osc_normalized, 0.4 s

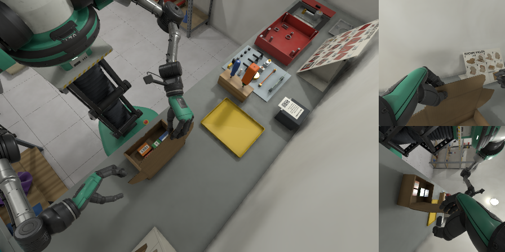R 506 -253 1065, 56 50 -66, -66 75 1, 48, tips 15 15 125, 21 78 125, 4 77 125, -12 78 122, -27 80 109. L 537 -20 1085, 14 -64 -75, -95 12 -28, 0, tips 16 -39 124, 21 -53 126, 4 -51 125, -13 -49 122, -28 -49 109. Base. Camera 682 -169 1673, -19 33 -92, 80 60 6

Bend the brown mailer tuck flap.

[0.000, 0.000, 0.000, 0.000, 0.000, 0.000, 0.00, 0.000, 0.000, 0.000, 0.000, 0.000, 0.000, 0.000, 0.000, 0.000, 0.000, 0.000, 0.000, 0.000, 0.000, 0.000, -0.067, 0.011, -0.021, -0.052, -0.338, 0.016, 1.00, -0.007, 0.001, 0.001, -0.001, 0.008, -0.005, 0.000, 0.000, 0.000, 0.000, 0.000, 0.000, 0.000, 0.000, 0.000, 0.000, 0.000, 0.000]
